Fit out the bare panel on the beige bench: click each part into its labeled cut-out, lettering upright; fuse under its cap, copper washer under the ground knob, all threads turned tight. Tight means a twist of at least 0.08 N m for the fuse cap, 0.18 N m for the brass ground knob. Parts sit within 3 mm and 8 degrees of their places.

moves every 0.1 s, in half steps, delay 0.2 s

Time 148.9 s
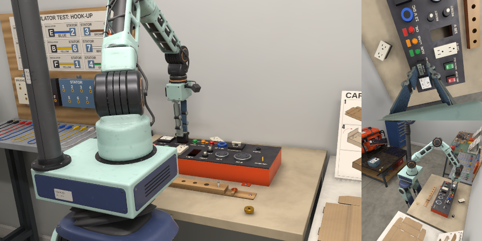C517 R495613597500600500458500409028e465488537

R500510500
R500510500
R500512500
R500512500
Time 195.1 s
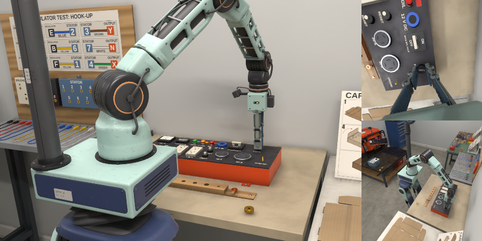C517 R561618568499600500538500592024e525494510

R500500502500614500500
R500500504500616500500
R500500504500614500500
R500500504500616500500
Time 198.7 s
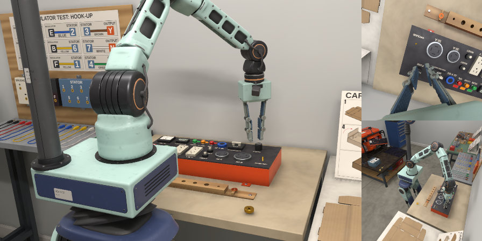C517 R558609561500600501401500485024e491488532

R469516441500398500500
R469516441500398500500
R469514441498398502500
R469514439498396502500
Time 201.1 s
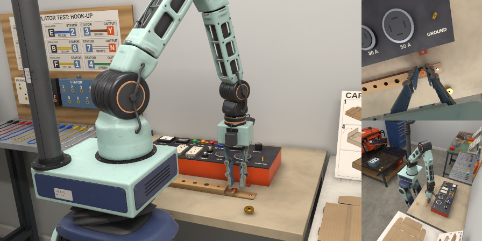C517 R537632523500600501591500458024e512480505

R490500482
R490500482
R494500486
R496500490
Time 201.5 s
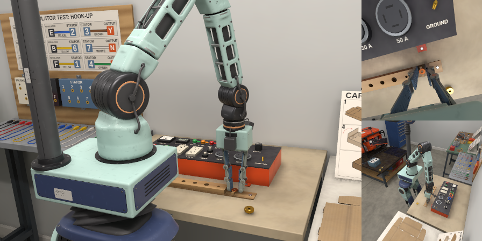C517 R535634520500600501591500458024e514481505

hold
hold
R500500500500500500493
hold
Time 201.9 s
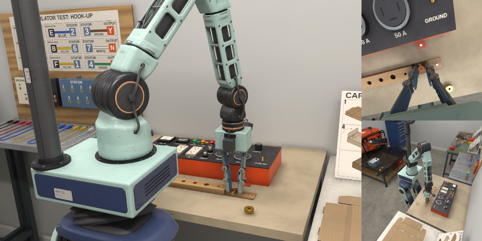C517 R534634518500600501591500458024e514480503

hold
R500500500500500500496
hold
hold
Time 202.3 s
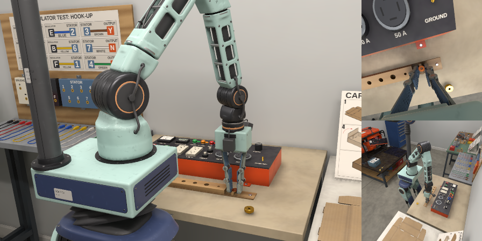C517 R534634518500600501591500458019e514480503

R504476504
R514450512
R533434533
R555434553
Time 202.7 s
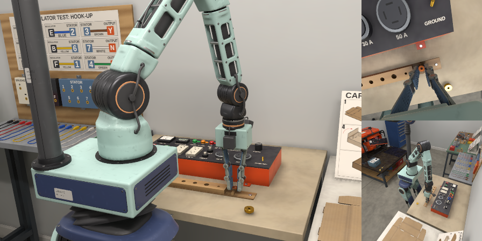C517 R535631519500600501591500458019e513479503

R573444570
R580458578
R574472572
R561480559500502500500
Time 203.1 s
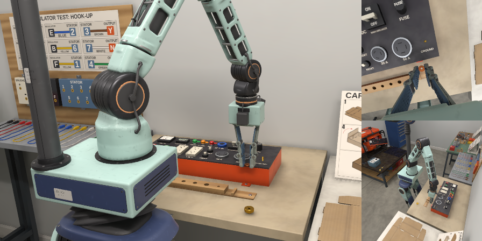C517 R548618531500600501591501458019e507475501

R541492541
R523502525500500498500
R510508510
R504506502
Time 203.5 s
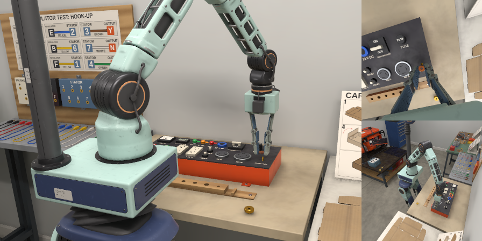C517 R560614542499600500591501458019e512480506

R500504498
hold
hold
hold
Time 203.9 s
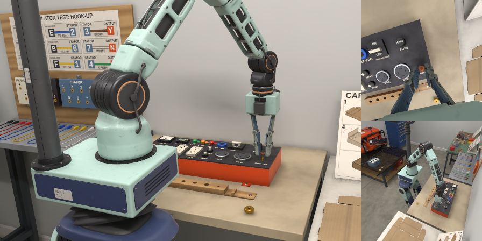C517 R560615543500600500591500458019e513482507

R500504500
R498508498
R498510498
R500510498
R500508498
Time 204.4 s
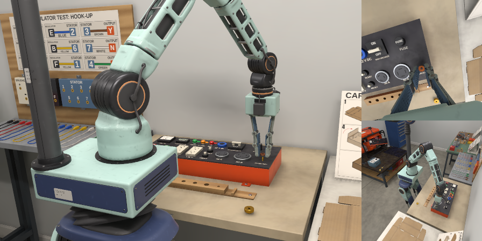C517 R560616542500600500591500458019e513482507

R500506500
hold
R500502500
R500504500
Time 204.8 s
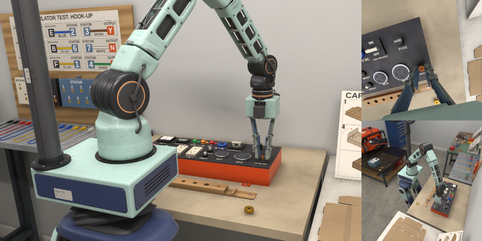C517 R560618542500600500591500458019e514483508

hold
R500504500
R500504500
R500504500
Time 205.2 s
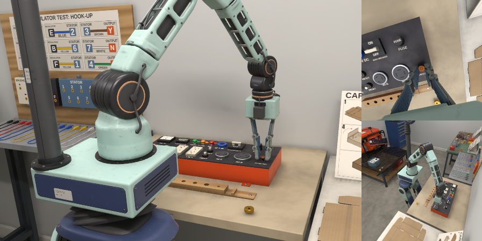C517 R560619542500600500591500458019e514483508

R500508500
R500510500
hold
hold
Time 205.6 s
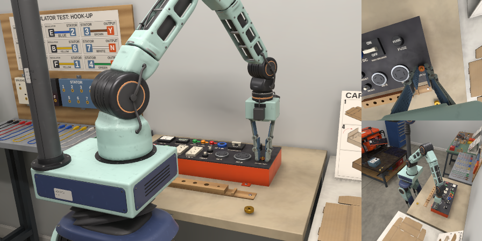C517 R560620542500600500591500458019e514484509

R500500500500500500510
R500500500500500500508
hold
hold
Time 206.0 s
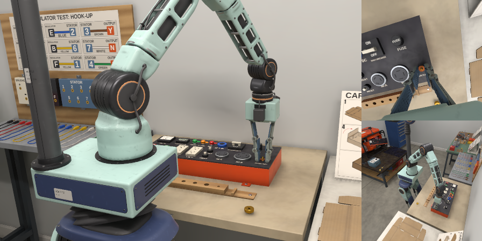C517 R560620542500600500591500458022e515484509

hold
R498486498
R496468492500498500515
R489468464500490500500
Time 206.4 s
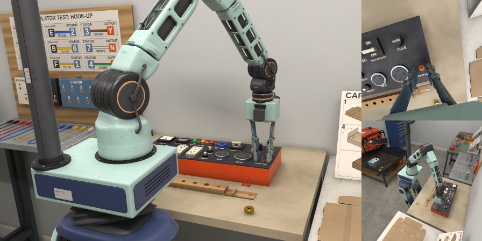C517 R560620542500600500591500458027e515484509

R476488429500480500500
R468508405500472500500
R464518397500470500500
R462522395500470502500
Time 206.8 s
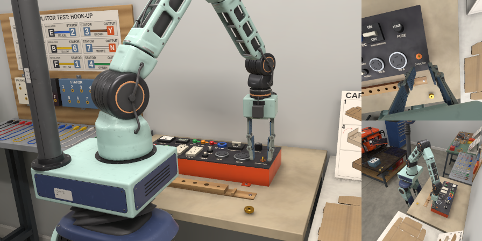C517 R557616534500600500594500465042e512478502

R462524397500470502500
R464524397500472500500
R464524397498472500500
R470522411498474500500
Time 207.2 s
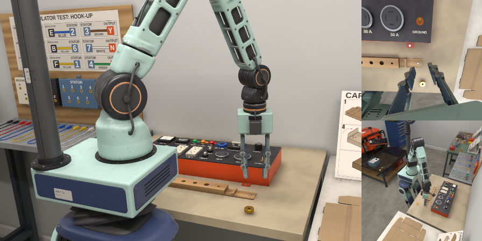C517 R548621510500600501599500490042e512474491

R475518431500480502500
R483516454500488502500
R491516474498494500500
R496514490
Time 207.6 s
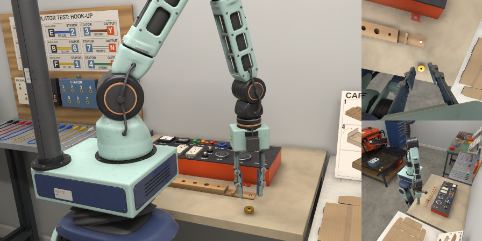C517 R542625492500600501600500507042e514473480

R500508498
R502504500
hold
hold
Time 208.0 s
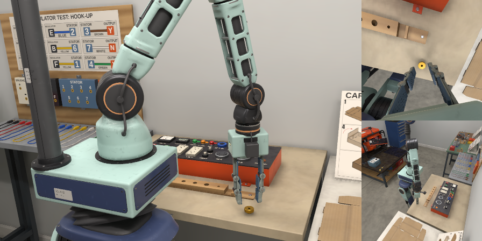C517 R541628490500600501600500509042e516474479

hold
R500518500
R500534500
R502534500
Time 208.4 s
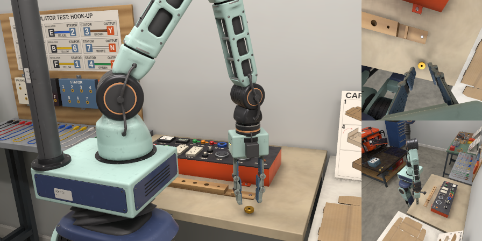C517 R541628490500600500600500509042e516475480

R500524500500498500500
R500514500
R500508500500500500471
R500504500
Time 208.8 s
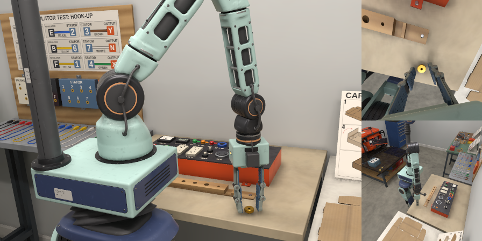C517 R541634490500600500600500509042e522479482

R500502500
hold
hold
hold
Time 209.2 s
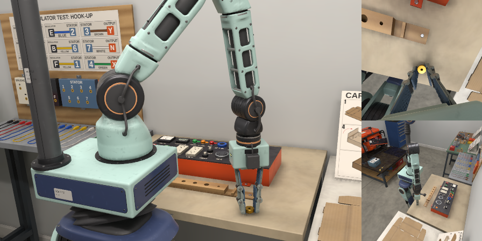C517 R541635490500600500600500509025e523480482

R500498502500498500500
R504484510500492500500
R507468524500480500500
R517460552500456500500
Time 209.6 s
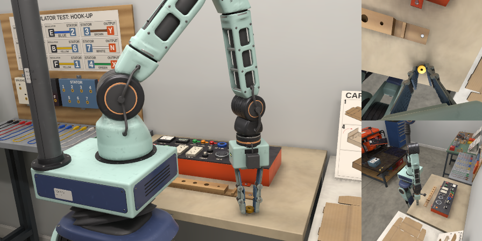C517 R541635490500600500599500510024e523480482

R528458581500432500500
R534460595500420500500e488494516
R536462599500416500500e498502512
R536464601502414500500e508508506
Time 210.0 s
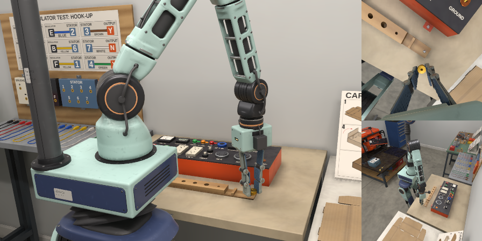C517 R546626503500600500588500547024e518476483

R534464599502414500500
R534462599502416500500
R534464597502418500500
R528470581502430500500
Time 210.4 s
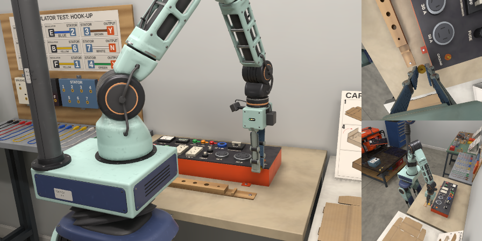C517 R554618525500600500541500591024e519478486

R521480560502446500500
R513492540502466500500
R508502522500482500500
R504508510500492500500
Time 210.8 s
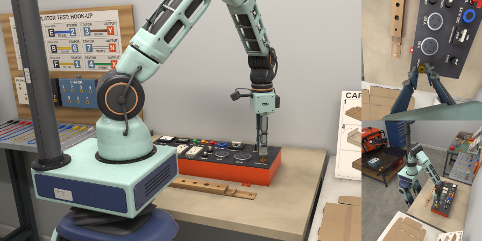C517 R559612541499600500495500600024e524482488

R502508502
hold
hold
hold
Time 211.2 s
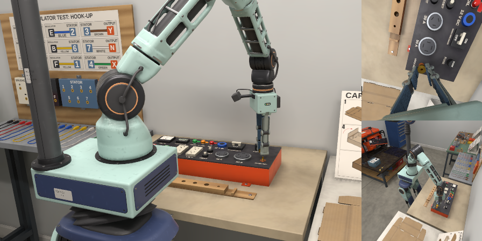C517 R560614543499600500489500599024e526484489

R500500500
R500504500
R502510500
R502512500
R500510500
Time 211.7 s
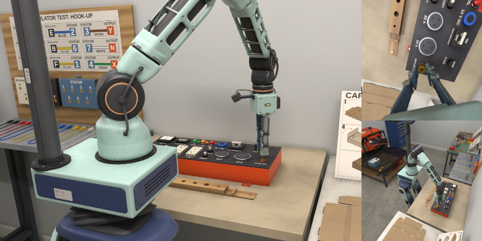C517 R560614543499600500489500599024e526485489

R500510500
R500510500
R500510500
R500512500
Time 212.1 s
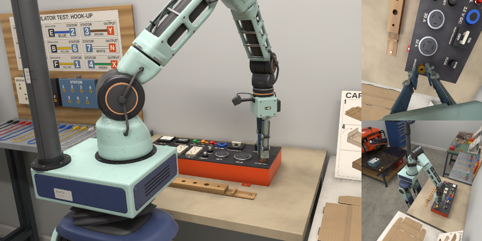C517 R560616543499600500489500599024e527486490

R500512500
R500500500500500500500
hold
hold
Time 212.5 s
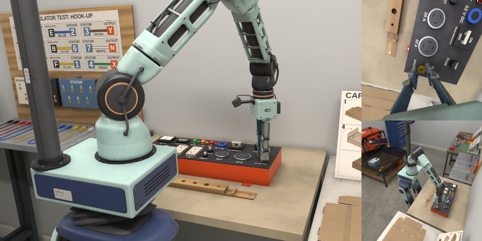C517 R560618543499600501489499599024e528487490

hold
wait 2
R500502500500524498500
R500504500500552498500
R500504500500582500500
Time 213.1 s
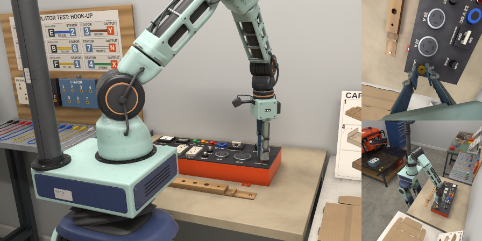C517 R560618543499600501491499600024e528487490

R500504500500602500500
R500504500498612500500
R500504500498616500500
R500504500500618500500
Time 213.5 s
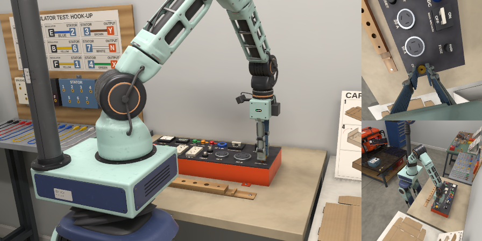C517 R560618543500600501553499585024e524485495

R500504500500616500500
R500504500498616500500
R500504500498618500500
R500504500500616500500
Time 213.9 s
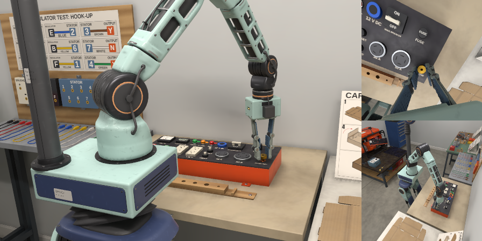C517 R560618543500600501599500515024e519483502

R500502500500616500500
R500502500498618500500
R500502500500616500500
R500502500500614500500
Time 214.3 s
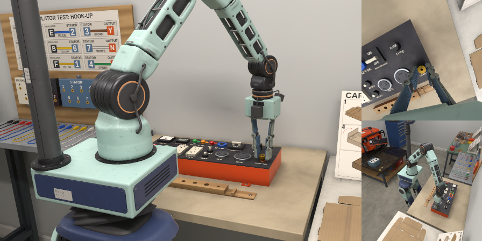C517 R560618543500600501575501433024e513483509

R500502500500614500500
R500502500500614500500
R500502502500614500500
R500502502500616500500
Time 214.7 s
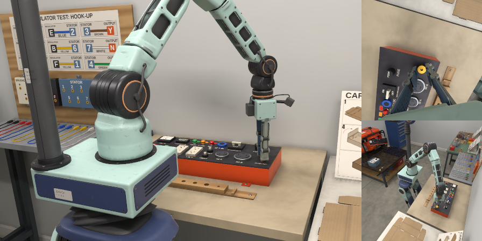C517 R560618543500600501508501400024e508484516

R500502502500616500500
R498502502500616500500
R498502502500614500500
R498502502500614500500
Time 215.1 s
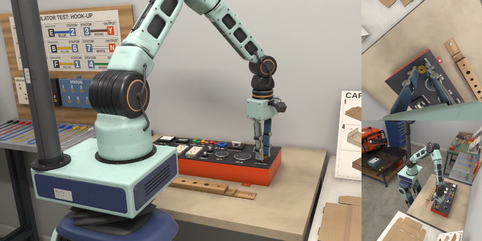C517 R560618543500600501429500429024e503486523

R498500502500612500500
R498500502500590500500
R498500502500564500500
R498500502500536500500
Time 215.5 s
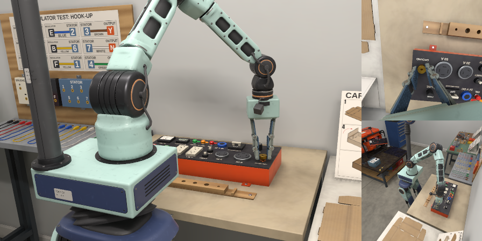C517 R560619543500600501401500515024e497490530

hold
hold
R498500502500474500510
R498500502500448500500
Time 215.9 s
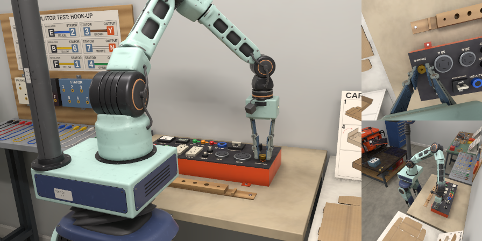C517 R560619543500600501407500537024e495491533

R500500500500420500500
R502502498500396500500
R500500500500386502500
R500500500500386502500
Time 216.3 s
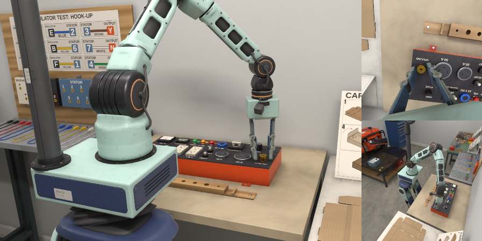C517 R560619543500600501400500492034e497489530

R502500500500388500500
R502500498500388500500
R500500498500388500500
R500500500502386500500
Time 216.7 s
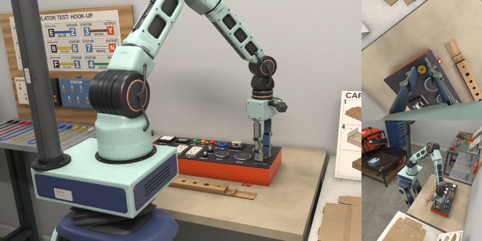C517 R560619543500600500440500420034e503486523

R500500500500386502500
R500500500500386500500
R500500500500386500500
R500500498500388500500
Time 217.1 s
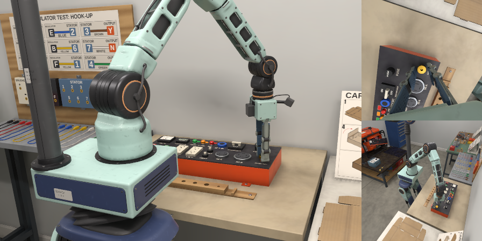C517 R560619543500600500511501401034e509484516

R500500500500388502500
R500502500500386502500
R500502500500388500500
R500500500500388500500
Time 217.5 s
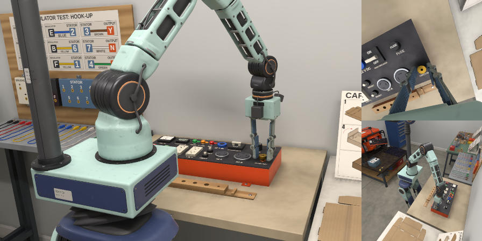C517 R560619543500600500588501453034e514483509

R500500500500386500500
R500500500502386500500
R500502498502388502500
R500500498500386500500
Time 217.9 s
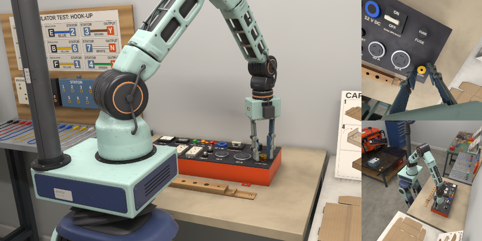C517 R560619543500600500594500535034e519484502

R502500500500388500500
R500500500500390500500
R500500500500410500500
R500500500500440500483
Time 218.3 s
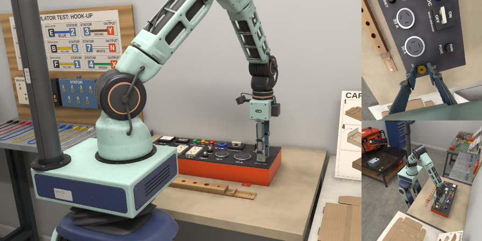C517 R560619543500600500535500594034e524485495

R500500500500490500500
R500500500500538500500
R498500500500578500500
R498500500500602500500
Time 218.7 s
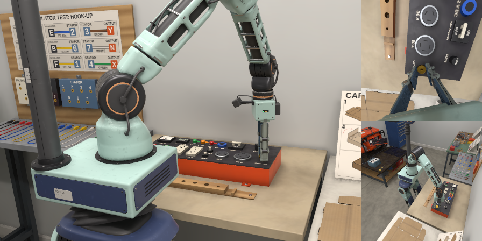C517 R560619543500600501507499600025e527487491

R498500500500612500500
R498500500500614500490
R498500500500614500500
R500500500500612500500
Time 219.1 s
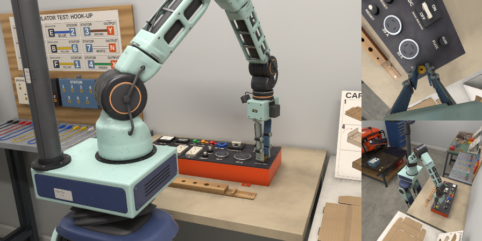C517 R560619543500600501574500567024e523485497

R500500502500614500500
R500500502500614500500
R500500502500614500500
R500500502500614500500
